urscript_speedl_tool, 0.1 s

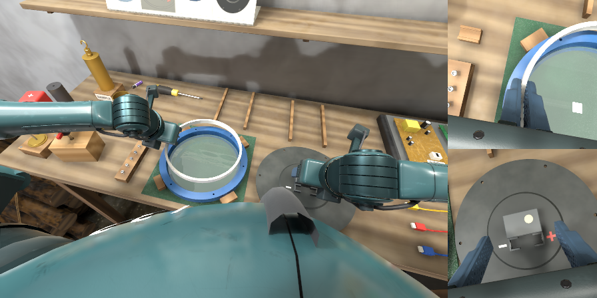R 214 415 230, 12 87 48, 97 0 -24, 80. L -160 445 375, 6 88 47, 97 7 -25, 6. Base. Head 14 53. Camera 517, 0 80 60, 100 0 0

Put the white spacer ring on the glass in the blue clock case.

speedl(in_tool([0.000, 0.000, 0.000, 0.00, 0.00, 0.00]), a=5) # right
rq_move(70) # right
speedl(in_tool([-0.040, 0.003, -0.014, 0.00, 0.00, 0.00]), a=5) # left
rq_move(255) # left
set_base([0.000, 0.000, 0.00])
set_head([0.00, 0.00])
